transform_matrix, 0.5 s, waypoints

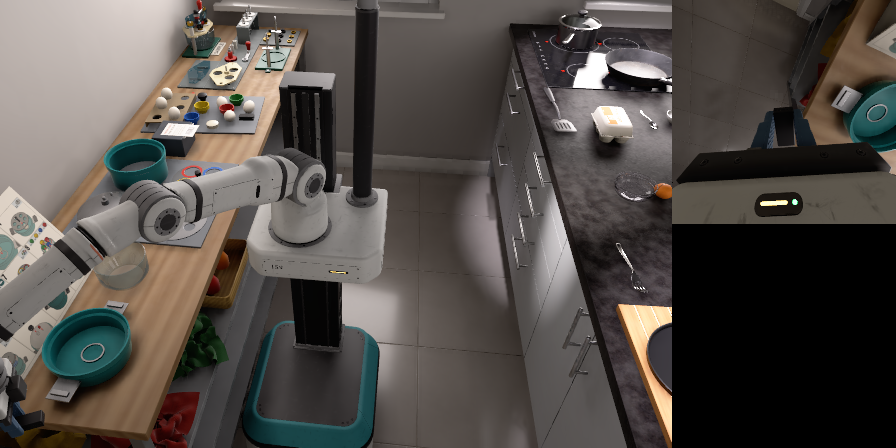R 679 -420 167, -1 0 -100, -90 -43 1, 25. Base. Camera 1133 234 1106, -75 -10 -66, -12 99 -1
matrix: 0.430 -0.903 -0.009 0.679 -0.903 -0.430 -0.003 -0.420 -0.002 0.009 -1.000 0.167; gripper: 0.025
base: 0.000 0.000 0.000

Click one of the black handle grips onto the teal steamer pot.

matrix: 0.223 -0.975 -0.010 0.615 -0.975 -0.223 -0.002 -0.442 -0.001 0.010 -1.000 0.158; gripper: 0.000
